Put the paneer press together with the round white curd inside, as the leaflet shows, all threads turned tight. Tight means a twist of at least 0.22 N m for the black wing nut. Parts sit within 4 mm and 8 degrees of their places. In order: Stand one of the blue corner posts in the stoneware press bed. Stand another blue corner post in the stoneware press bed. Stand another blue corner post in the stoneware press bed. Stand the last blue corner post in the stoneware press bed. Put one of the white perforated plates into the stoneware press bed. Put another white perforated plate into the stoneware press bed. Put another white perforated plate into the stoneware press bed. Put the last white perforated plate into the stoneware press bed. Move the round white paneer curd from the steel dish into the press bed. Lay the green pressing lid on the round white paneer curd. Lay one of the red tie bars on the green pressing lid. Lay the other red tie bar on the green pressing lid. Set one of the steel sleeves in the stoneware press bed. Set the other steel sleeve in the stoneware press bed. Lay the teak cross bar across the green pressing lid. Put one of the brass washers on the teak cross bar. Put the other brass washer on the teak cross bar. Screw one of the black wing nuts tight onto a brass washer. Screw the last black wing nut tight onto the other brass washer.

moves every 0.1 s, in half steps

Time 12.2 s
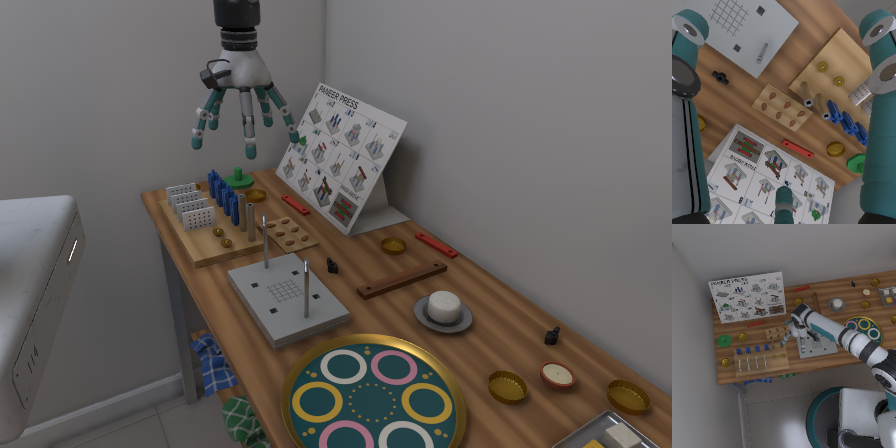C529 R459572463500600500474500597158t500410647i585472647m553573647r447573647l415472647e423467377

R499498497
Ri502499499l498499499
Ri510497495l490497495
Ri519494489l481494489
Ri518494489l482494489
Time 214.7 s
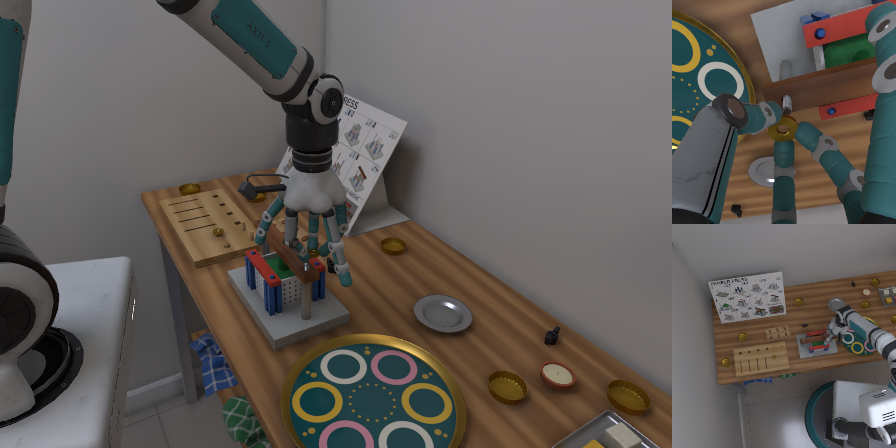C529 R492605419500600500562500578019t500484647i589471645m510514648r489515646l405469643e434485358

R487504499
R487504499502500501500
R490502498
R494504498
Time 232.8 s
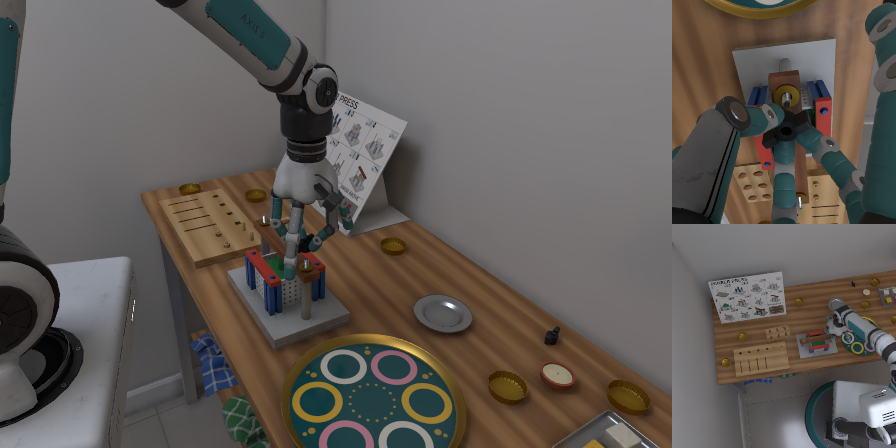C529 R489603421500600499413500549015t500486646i589471645m510514646r491513647l411471645e432484358

R501508487500486500500
R500508489499488502500
R501504492499492502500
R501504496
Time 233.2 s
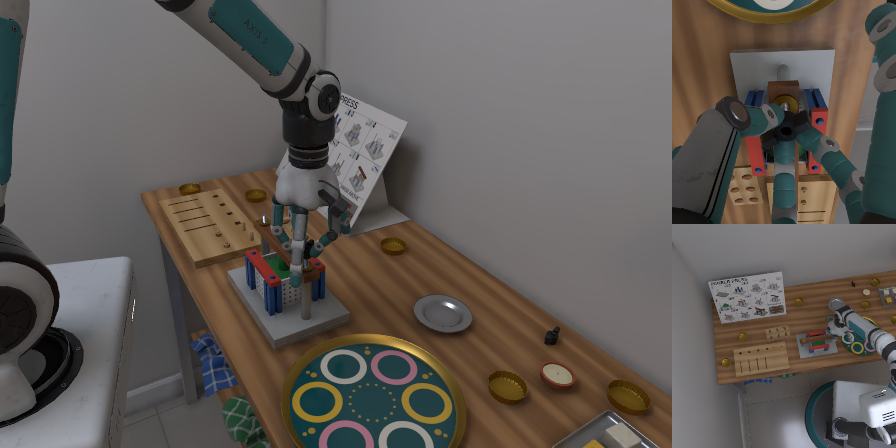C529 R490605419499600499409499542015t500486646i589471645m510514646r491513647l411471645e433484358

R499506497
R499506497
R499506497
R499504497
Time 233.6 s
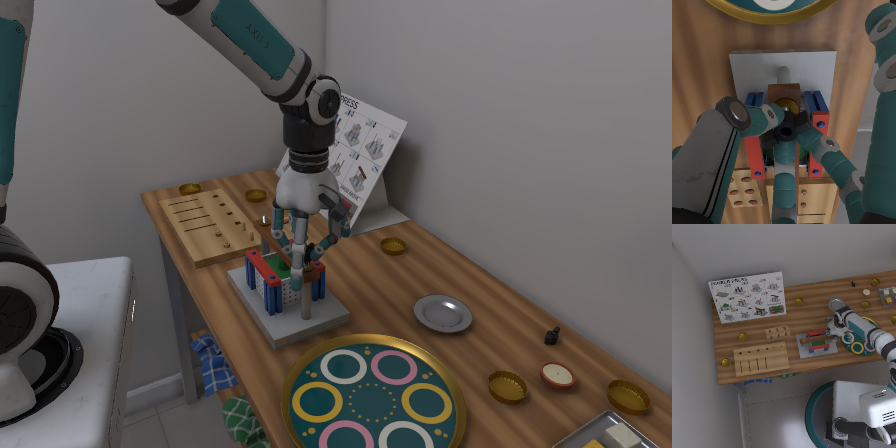C529 R490606419499600499409499542015t500486646i589471645m510514646r491512647l411471645e434485359

R499504497
R499502497
hold
Rm495489494r507490494
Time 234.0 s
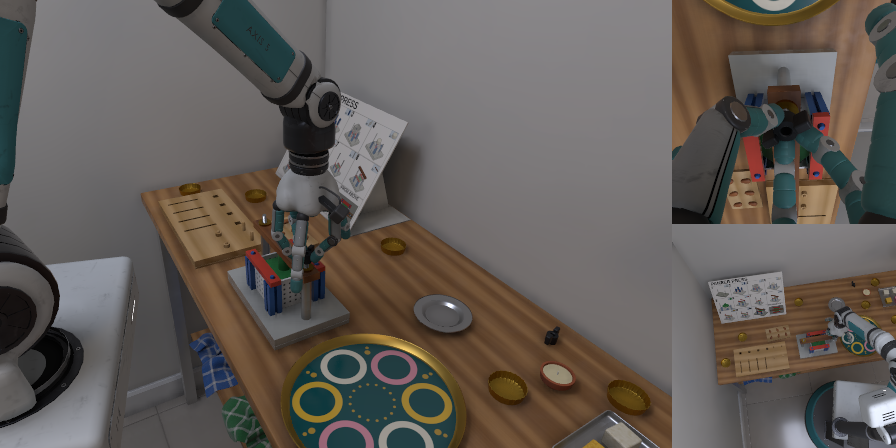C529 R490607419499600499409499542015t500486646i589471645m510514646r491513647l411471645e434485359

hold
R499500497
R499506497
R497512497
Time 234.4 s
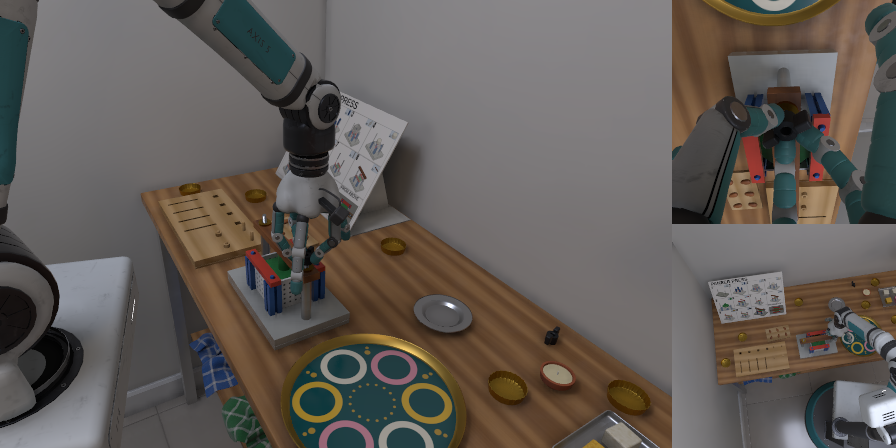C529 R490608419499600499409499542015t500486646i589471645m510513646r492513647l411471645e434485360

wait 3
Rt500511494m496492495r505492495
Rt500504498m499497498r502497498
Rt500499500m500501500r500501500
R499498497r500501500
Rm501501500r500501500
Rt500500499r500501500
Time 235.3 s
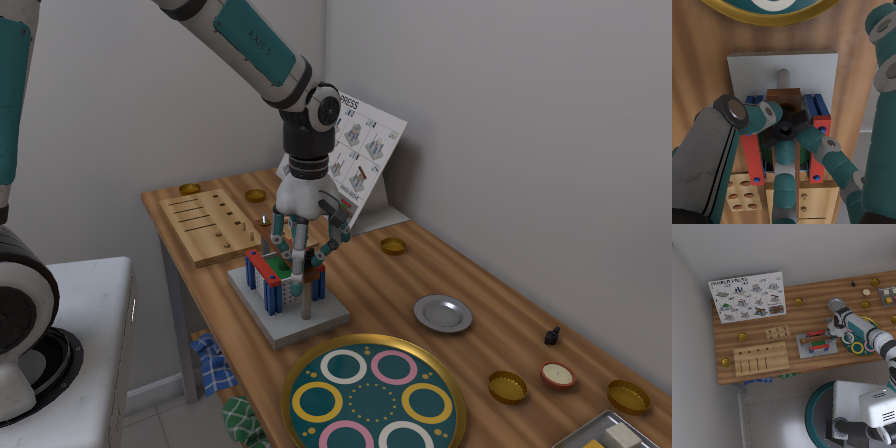C529 R490609419499600499409499542018t500484647i589471645m510515646r491514647l411471645e435485360

R498496499t500497500i502499499m502502500r498503500l498500499
R496494499501500498500t500492499i509497496m504505500r495506499l491497495
R487490501t500488499i516495491m506508500r494507499l484495491
R476490501503500499500t500488500i513496492m507510501r493509500l484495490
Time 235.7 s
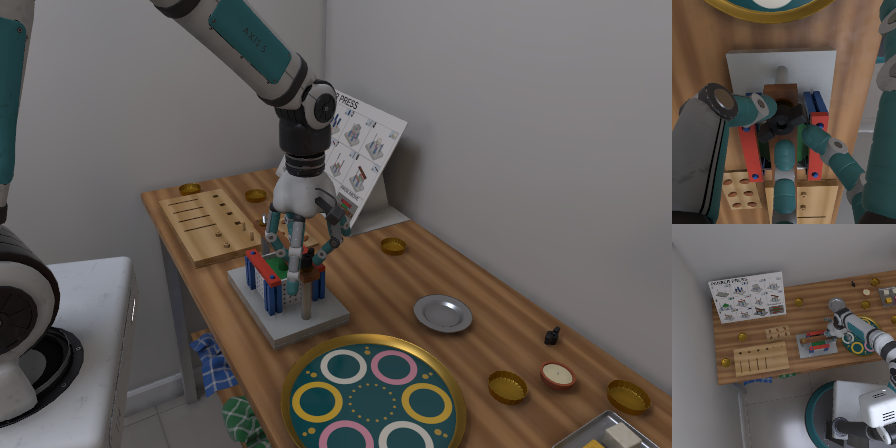C529 R488607420499600499409500542034t500474646i600468639m515520646r486519646l400467639e434485359

R468492490503496499500t500491500i513496491m506509500r494508500l486496490
R461496479501492498500i510497492m503505500l491497493
R456498487500490500500t500498500m501501500l494498495
R456498509500490500500i503499497l497499497
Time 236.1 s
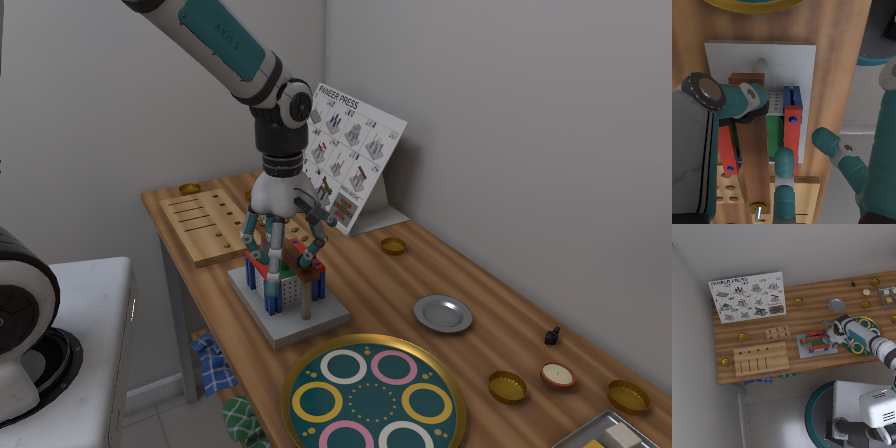C529 R480607418500600500407500537050t500465647i609465633m519526646r482526646l388464630e428483355

R470500529500490500500t500502500i504499496
R487500538500490500500t500504499i504499496
R513500537502490501500t500505499
R534498528502490501500
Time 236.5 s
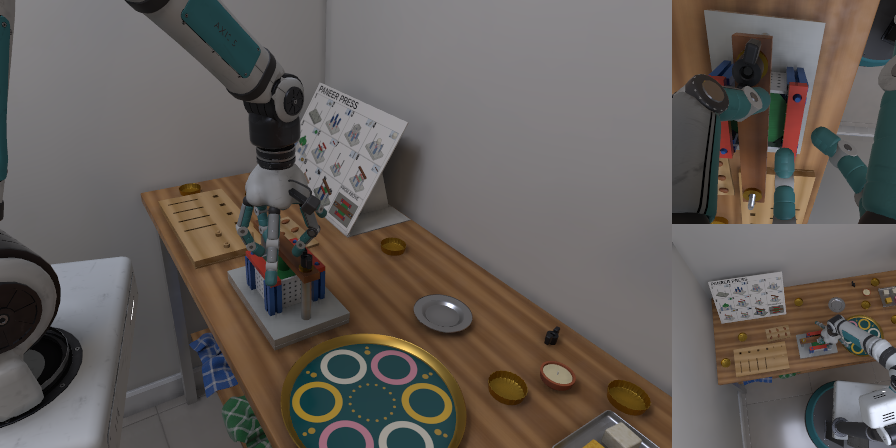C529 R479607425500600500405500530047t500470646i609465632m519526646r481526646l388463629e429484359

R544498504502490501500
R542500480500490500500t500498501
R528500461500490500500t500496501
R508500452500490500500t500495502
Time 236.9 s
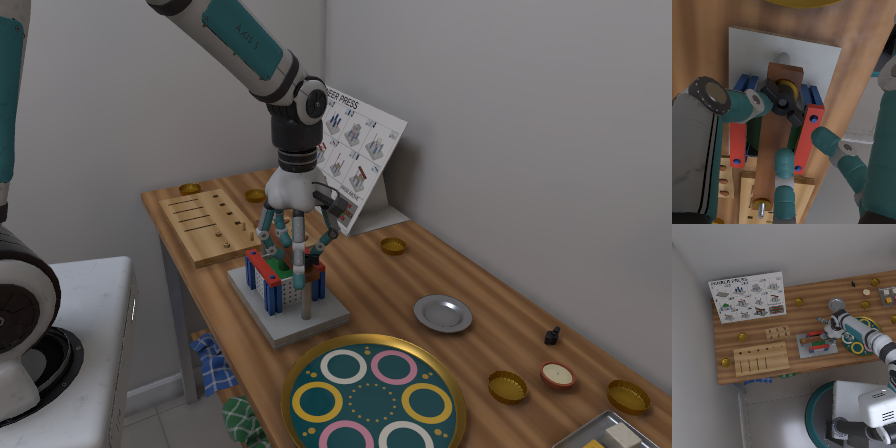C529 R486607422500600500403500523046t500471646i609465632m519526646r481526646l388463629e432485360

R485500451500490500500t500494501
R463500462500490500500t500496501
R454498485500492500500
R454498508500492500500
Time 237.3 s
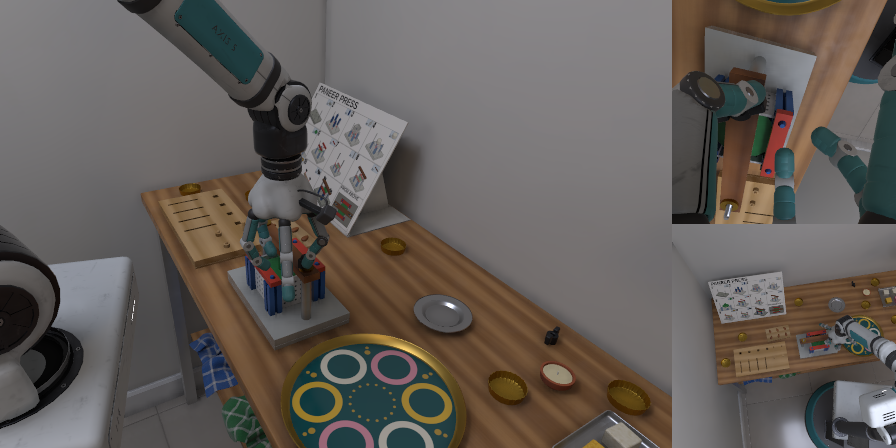C529 R480607416500600500401500516052t500463648i609465632m519526646r481526646l388463629e428483354

R470500529500490500500t500504499
R487500538500490500500t500505499
R515498540500490500500t500505499
R534498528500490500500
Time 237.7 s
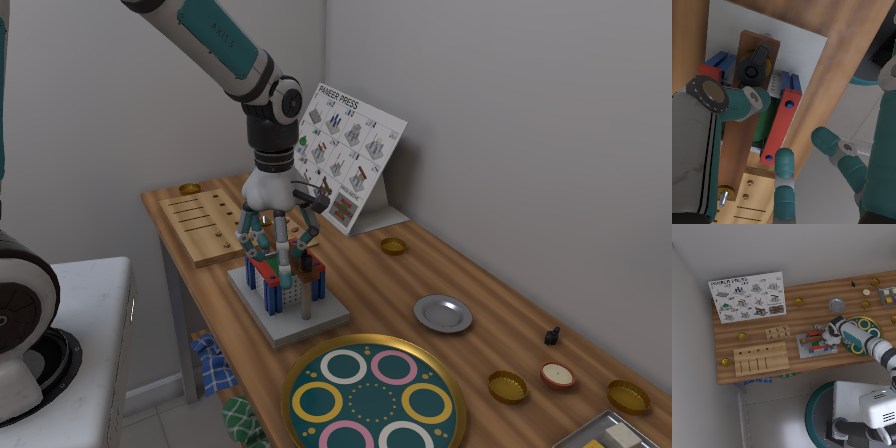C529 R478607423501600499400501509047t500470646i609465632m519526646r481526646l388463629e429483357

R545500507502490501500
R545500483502490501500t500497501
R530500462500490500500
R511500450500490500500t500495501
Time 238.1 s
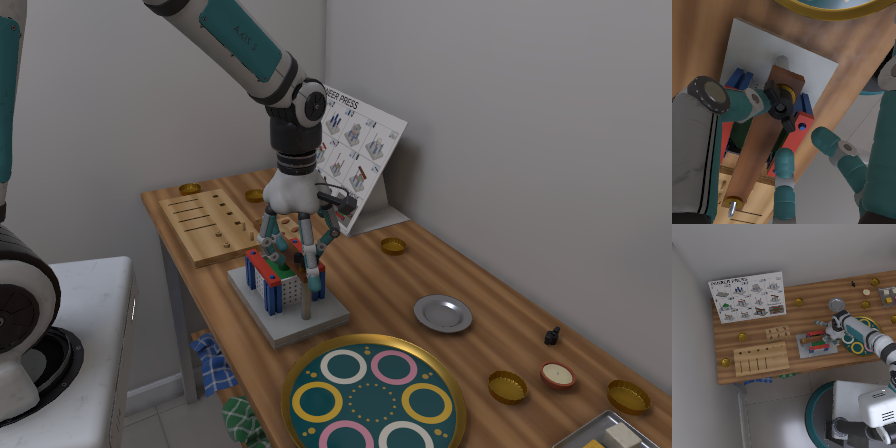C529 R486607421500600500400500502046t500471646i609465632m519526646r481526646l388463629e432484359

R485500451500490500500t500495501
R466498461500490500500t500497501
R454498485500490500500
R454500508500492500500t500502500
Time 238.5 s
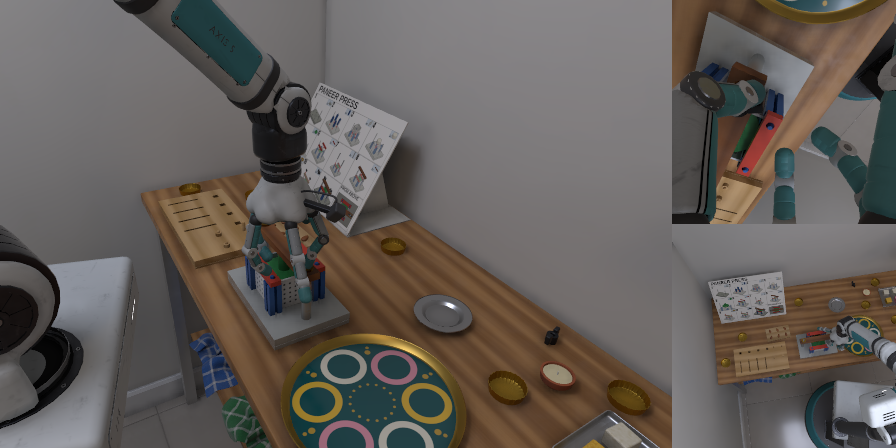C529 R479608414500600500400500494052t500463648i609465632m519526646r481526646l388463629e427482353

R470500529500492500500t500504499
R490498541500490500500t500505498
R515498540500490500500t500504499
R534500528500490500500
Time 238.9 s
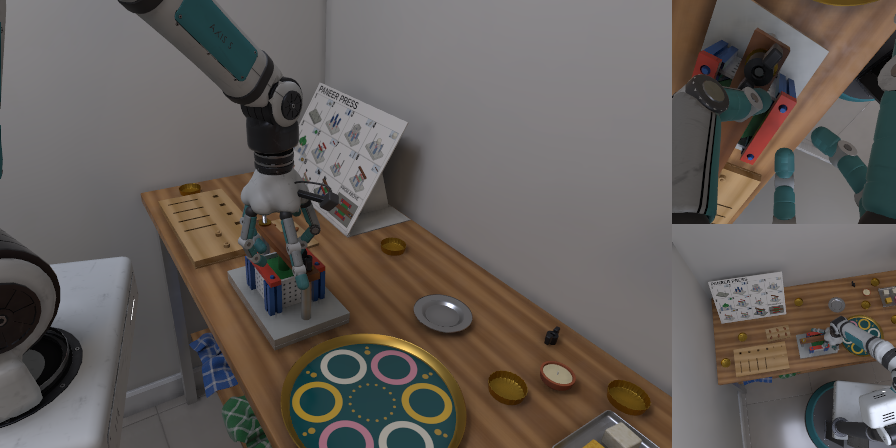C529 R478608422501600499401500487046t500471646i609465632m519526646r481526646l388463629e428483356

R545500505502490501500
R545500483502490501500t500497501
R530498462500490500500t500495501
R509500450500490500500t500495501
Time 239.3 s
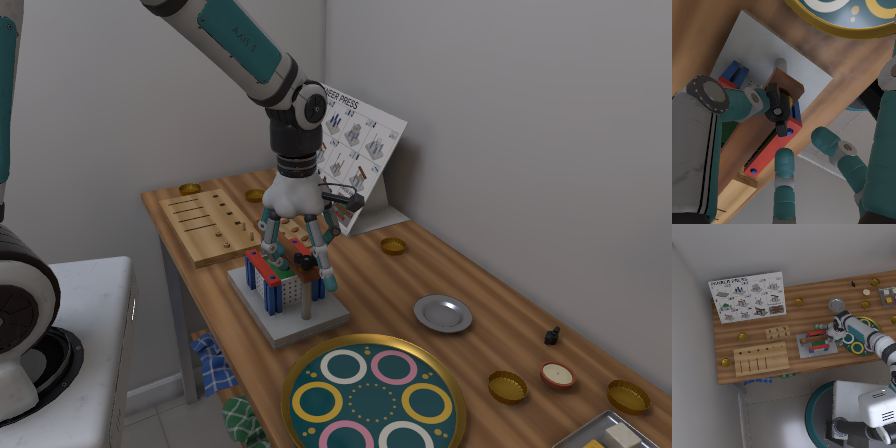C529 R486608418500600500402500479048t500469646i609465632m519526646r481526646l388463629e432484358

R485500451500490500500t500496501
R467498464500490500500t500498501
R456498485500492500500
R457500507500492500500t500503499
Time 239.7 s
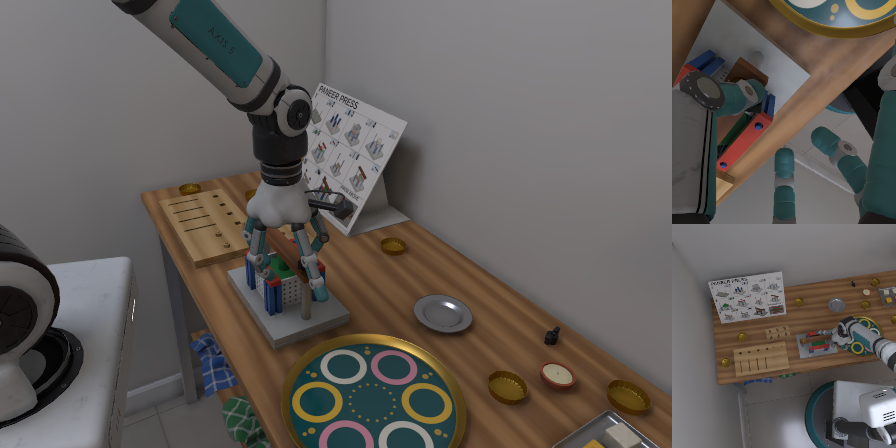C529 R480608412500600500404500473052t500463648i609465632m519526646r481526646l388463629e427482352

R470500527500490500500t500505499
R488498542500490500500t500505499
R514498542500490500500
R533500530500488500500t500501500
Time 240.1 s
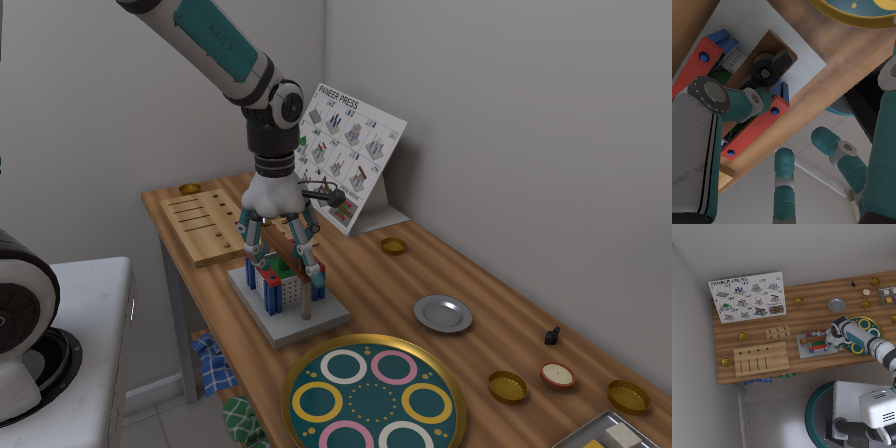C529 R479608420501600500406500466046t500471646i609465632m519526646r481526646l388463629e428483356

R545500505500490500500
R545500483502490501500t500497501
R530500462502490501500t500495501
R514500452500492500500t500495501
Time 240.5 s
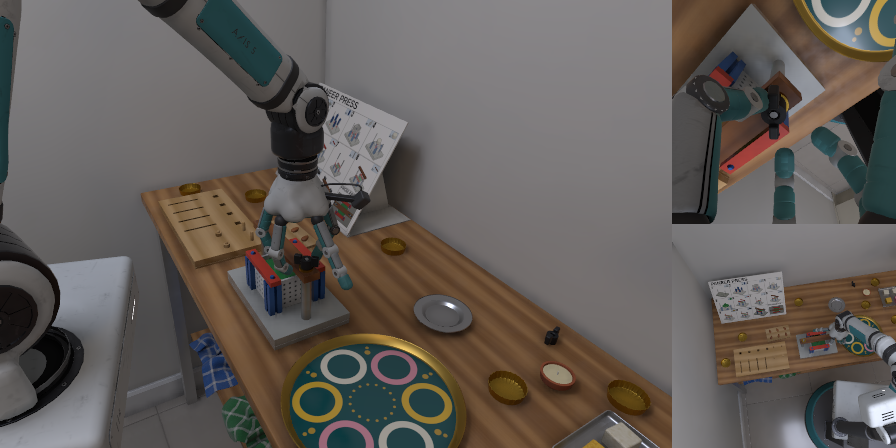C529 R487608416500600500409500459048t500468647i609465632m519526646r481526646l388463629e431484357

R503498465t500497501
R499498485500498500500
hold
hold
